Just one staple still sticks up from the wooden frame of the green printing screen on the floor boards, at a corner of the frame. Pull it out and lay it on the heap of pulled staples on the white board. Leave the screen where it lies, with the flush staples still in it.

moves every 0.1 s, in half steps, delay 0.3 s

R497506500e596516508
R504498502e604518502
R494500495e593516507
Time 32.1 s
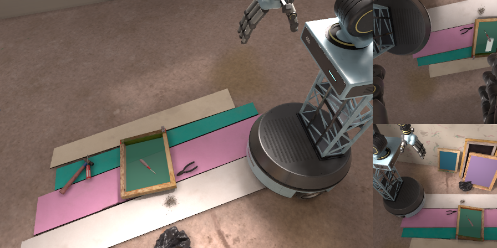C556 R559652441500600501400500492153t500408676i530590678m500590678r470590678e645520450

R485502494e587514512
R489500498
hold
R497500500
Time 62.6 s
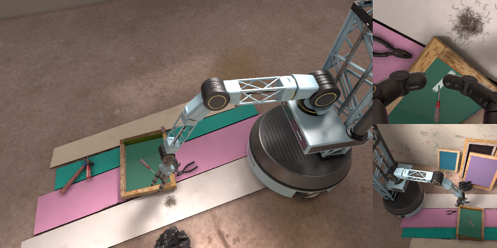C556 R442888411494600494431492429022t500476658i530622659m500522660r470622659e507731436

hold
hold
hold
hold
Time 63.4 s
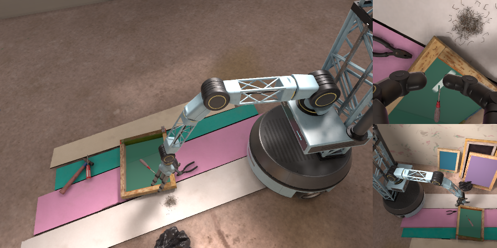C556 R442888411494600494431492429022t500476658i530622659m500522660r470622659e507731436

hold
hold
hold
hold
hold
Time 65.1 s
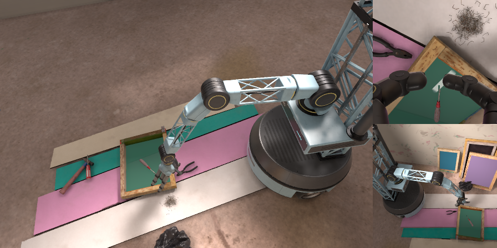C556 R442888411494600494431492429022t500476658i530622659m500522660r470622659e507731436

hold
hold
hold
hold
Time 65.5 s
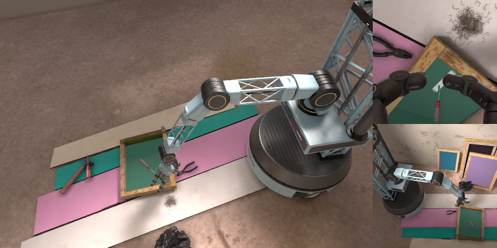C556 R442888411494600494431492429022t500476658i530622659m500522660r470622659e507731436

hold
hold
hold
hold
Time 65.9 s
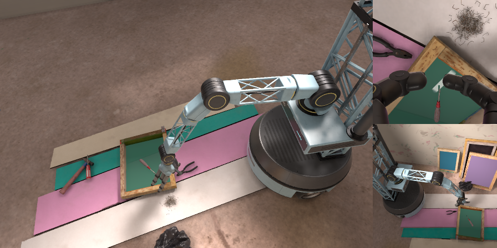C556 R442888411494600494431492429022t500476658i530622659m500522660r470622659e507731436

R500532490
R504562479500502500500
R510580473
R507574472
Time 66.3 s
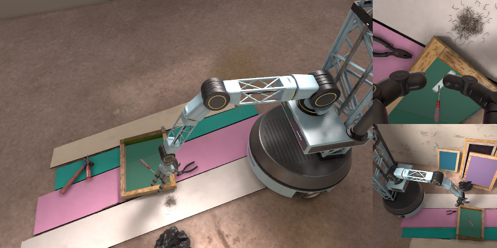C556 R441889410494600494431492429022t500476658i530622659m500522660r470622659e507733435

R504568479
R502562486
R498546494
R496534495
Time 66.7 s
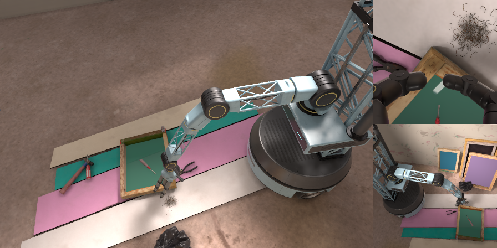C556 R444904405495600495430492429022t500476658i530622659m500522660r470622659e507746431

R496524498
R498520497
hold
hold
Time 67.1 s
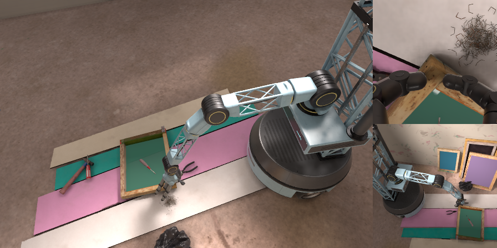C556 R444911404494600495430492429022t500476658i530622659m500522660r470622659e507753430

hold
R498508497t500499501
hold
hold
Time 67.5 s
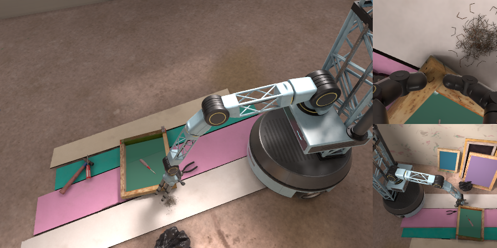C556 R444912404494600495430492429022t500477657i530622659m500522660r470622659e507754430

hold
hold
Rt500499502
hold
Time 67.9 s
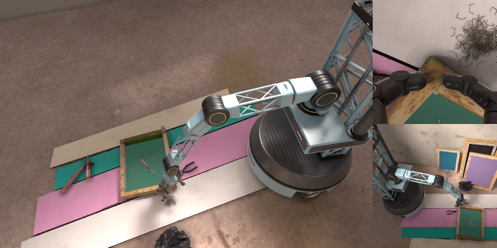C556 R444912404494600495430492429022t500476657i530622659m500522660r470622659e507754430

R497508500
hold
hold
hold
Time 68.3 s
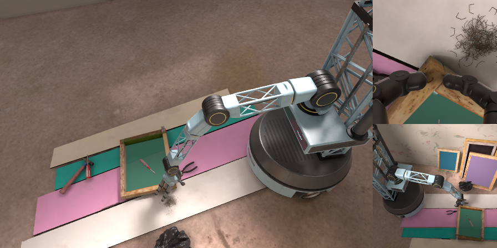C556 R444912404494600495430492429022t500476658i530622659m500522660r470622659e507754430

hold
hold
hold
hold
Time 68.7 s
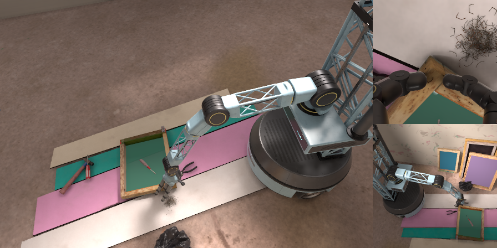C556 R444912404494600495430492429022t500476658i530622659m500522660r470622659e507754430

hold
R496510505
Rt500499502
R497508502
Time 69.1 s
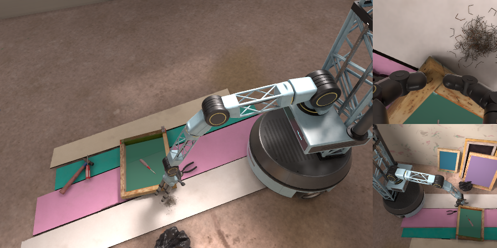C556 R444912404494600495430492429022t500476658i530622659m500522660r470622659e507754429

hold
Rt500502500i500503497m500497500r500502498
R497508502t500504500m500495500
R494506502t500504500
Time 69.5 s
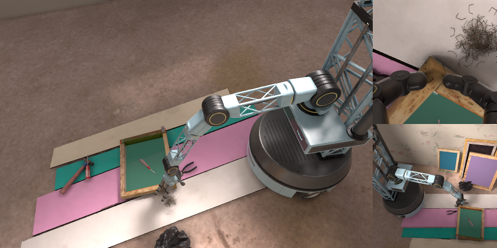C556 R444911404494600495430492429022t500477658i530622659m500522660r470622659e507754430

Rt500504500i500503497m500495500r500503497
R494506499t500503500m500495500
Rt500503500m500495500
Rt500503500m500495500
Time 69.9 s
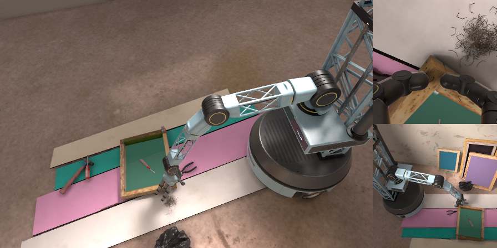C556 R443911405494600495430492429014t500480658i530621660m500517660r470621660e507754430

R496508495t500504500m500495500
R498508497495500504500t500498500m500495500
R500508500485498514500t500499500m500499500
R500508503485498516500t500501499i500502498m500497498r500502498
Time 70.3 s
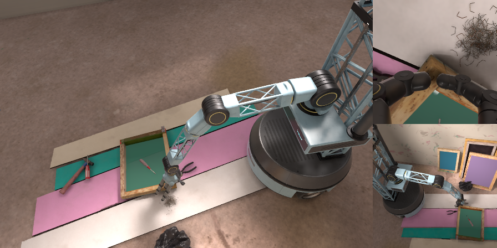C556 R444911405494600494430492429005t500483658i530621660m500511660r470620661e507754430

R500508503492500509500t500503500i500498502m500496498r500498502
Ri500495504r500495504
Ri500494505r500494504
Rt500502501i500494504m500497499r500495504
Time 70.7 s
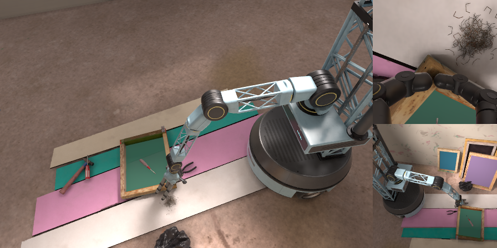C556 R444911405486598487431481430000t500485656i530620661m500507659r470619662e506751436

R497508500499500506500i500495504r500494504
R496508501498500514500i500496503r500493505
R494508499499500518500i500495503r500496502
R497508500500500517500t500501500i500499501m500497498r500496502
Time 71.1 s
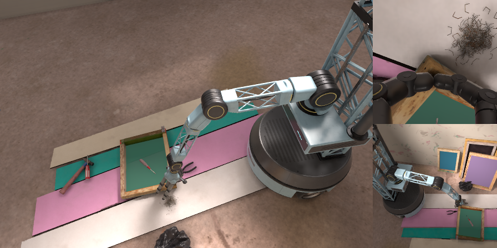C556 R444911405485598487431480430000t500487656i530613667m500507659r470613667e506751436

R497510500501500514500r500497501
R497510500500498513500t500502500i500498501m500496498r500495503
R497510500498498511500i500499501r500494503
R494508499498500511500r500494503
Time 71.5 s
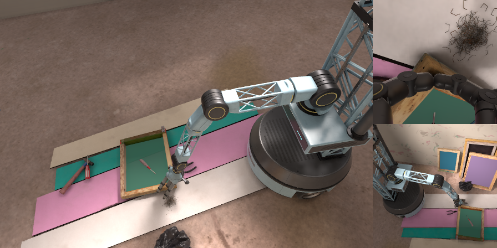C556 R444911405474596487434472430000t500487656i530611668m500507659r470607670e507748432

R494510499498500511500i500499501r500496502
R494510499498500511500i500500499
R497510500500500510500i500501499m500497498
R497510500500500510500
